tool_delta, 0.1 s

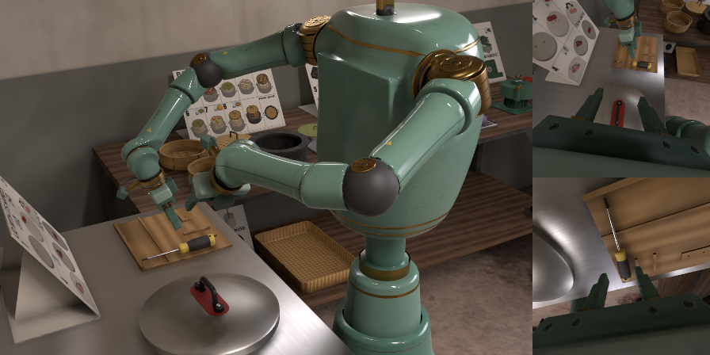R -270 802 1523, 30 94 14, -40 -1 92, 46. L -152 623 1255, -41 70 59, 88 15 44, 61. Base. Camera 913, -1 41 91, 100 3 0

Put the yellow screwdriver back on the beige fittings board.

R500500498500499500500 L500500500
